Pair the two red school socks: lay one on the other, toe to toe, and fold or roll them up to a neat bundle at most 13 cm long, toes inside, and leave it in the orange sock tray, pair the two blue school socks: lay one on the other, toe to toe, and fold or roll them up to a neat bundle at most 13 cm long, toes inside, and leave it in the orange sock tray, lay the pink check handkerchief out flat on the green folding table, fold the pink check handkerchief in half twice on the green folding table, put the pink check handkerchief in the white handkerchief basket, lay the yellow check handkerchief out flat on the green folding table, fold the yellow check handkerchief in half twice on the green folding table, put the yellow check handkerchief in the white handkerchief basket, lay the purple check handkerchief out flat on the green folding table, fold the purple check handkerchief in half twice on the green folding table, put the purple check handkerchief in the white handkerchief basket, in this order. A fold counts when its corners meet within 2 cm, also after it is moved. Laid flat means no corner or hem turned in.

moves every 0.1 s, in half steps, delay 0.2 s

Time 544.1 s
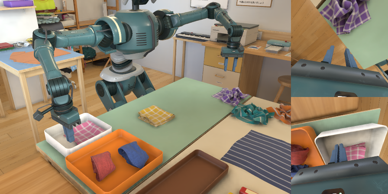C525 R434633438504600505424499565000e400554499 L620614579500600500400500506035e606542650

R505530505497502505500
R508520510
R511508513
R510500509501500496500
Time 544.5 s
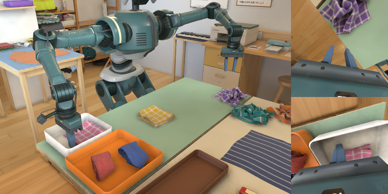C525 R435639439500600501427499569000e400555498 L620614579500600500400500506035e606542650

R507498506506500493500
R503496503508500494500
R503494503508498492500
R503494503508500492500
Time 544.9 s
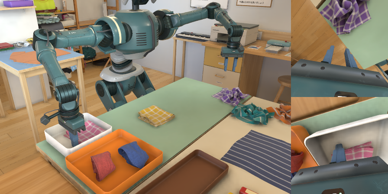C525 R437640441502600502428500569000e400554498 L620614579500600500400500506035e606542650

R501494502508500492500
R502494500508500492500
R504496501508500492500
R503496503508500492500
